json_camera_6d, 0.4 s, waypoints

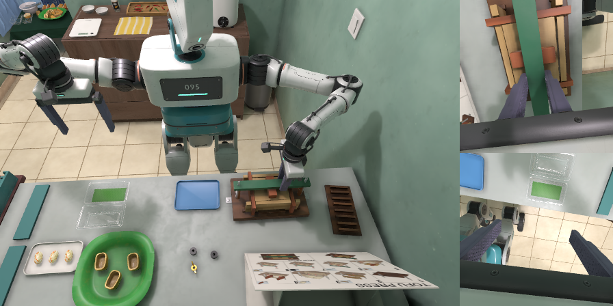R -433 -76 794, -2 59 80, -100 6 -7, 128. L 185 105 913, -2 60 80, -7 -80 59, 31. Base. Camera 1712, 2 -59 -80
{"right": {"position": [-0.433, -0.076, 0.794], "rotation": [0.089, 0.802, -0.591, -0.996, 0.061, -0.068], "gripper": 0.128}, "left": {"position": [0.185, 0.105, 0.913], "rotation": [-0.997, 0.045, -0.057, -0.070, -0.802, 0.593], "gripper": 0.031}, "base": [0.000, 0.000, 0.000]}

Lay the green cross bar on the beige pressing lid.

{"right": {"position": [-0.433, -0.076, 0.794], "rotation": [0.089, 0.801, -0.591, -0.996, 0.061, -0.068], "gripper": 0.128}, "left": {"position": [0.185, 0.105, 0.913], "rotation": [-0.997, 0.046, -0.055, -0.070, -0.802, 0.593], "gripper": 0.041}, "base": [0.000, 0.000, 0.000]}
